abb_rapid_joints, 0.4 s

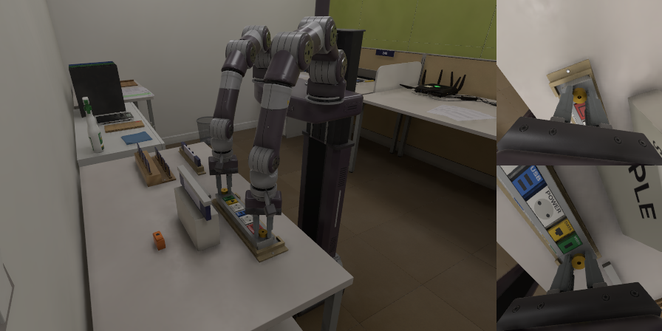R joints -41 63 27 55 0 34 151, 427 134 61, 1 1 -100, 94 -33 1, 23. L joints 29 51 37 70 1 22 -151, 426 394 61, 0 0 -100, 86 -51 1, 25. Torso joints 828. Base. Camera 774 973 606, -42 -79 -45, -88 47 -2
T_ROB_R: MoveAbsJ [-41.5,63.1,27.3,54.8,-0.3,33.9,151.1], vmax, fine, tool0;
T_ROB_R: g_MoveTo 23.2;
T_ROB_L: MoveAbsJ [29.4,50.6,37.1,70.4,0.7,21.7,-151.1], vmax, fine, tool0;
T_ROB_L: g_MoveTo 24.7;
Set_torso [828.4];
Set_base [0.0,0.0,0.0];

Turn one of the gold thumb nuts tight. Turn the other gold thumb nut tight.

T_ROB_R: MoveAbsJ [-41.3,63.1,27.3,54.9,0.4,33.7,166.3], vmax, fine, tool0;
T_ROB_R: g_MoveTo 33.2;
T_ROB_L: MoveAbsJ [29.5,50.4,37.3,70.5,0.4,21.2,-166.5], vmax, fine, tool0;
T_ROB_L: g_MoveTo 39.7;
